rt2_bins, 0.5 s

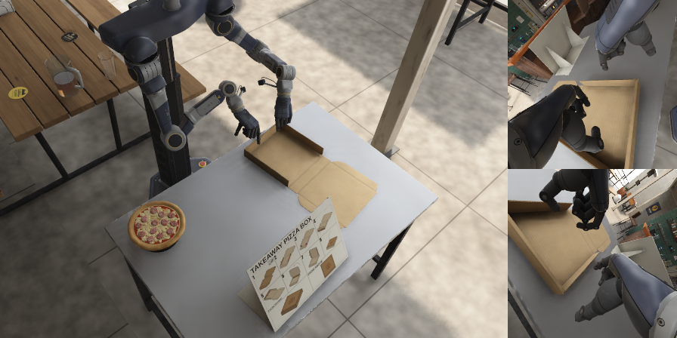R 410 20 989, 7 -25 -97, 97 24 1, 65, tips 15 -8 124, 15 101 125, 6 43 74, -10 40 66, -21 39 60. L 459 166 987, -3 -3 -100, -62 78 0, 28, tips 16 -17 106, 16 -76 107, 6 -44 74, -10 -40 66, -21 -39 60. Base. Camera 1205 -976 2389, -37 49 -79, 77 64 4

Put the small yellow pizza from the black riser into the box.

0 141 71 163 153 121 191 127 128 131 128 128 124 127 128 129 128 128 129 128 129 128 128 153 80 164 110 119 79 181 128 128 128 128 127 128 128 128 128 128 128 128 128 128 128 128 128 128
